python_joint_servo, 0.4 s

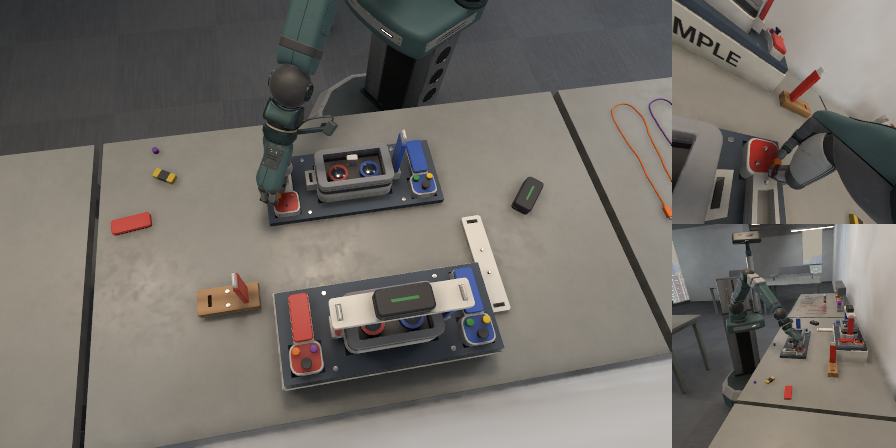R joints -26 37 95 8 -2, 633 291 49, 4 0 -100, 89 45 3, 4, tips 15 32 124, 16 59 125, 6 44 71. Torso joints 487. Base. Camera 806 658 826, -27 -28 -92, -77 64 3
arm.servo_j([-0.447, 0.654, 1.660, 0.148, -0.030])
arm.gripper.move(0.004)
arm.move_thumb(0.015, 0.032, 0.124)
arm.move_index(0.016, 0.059, 0.125)
arm.move_middle(0.006, 0.044, 0.071)
torso.move(0.487)
base.move(0.000, 0.000, 0.000)

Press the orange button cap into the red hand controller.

arm.servo_j([-0.447, 0.632, 1.653, 0.179, -0.030])
arm.gripper.move(0.010)
arm.move_thumb(0.015, 0.029, 0.124)
arm.move_index(0.016, 0.063, 0.125)
arm.move_middle(0.006, 0.044, 0.072)
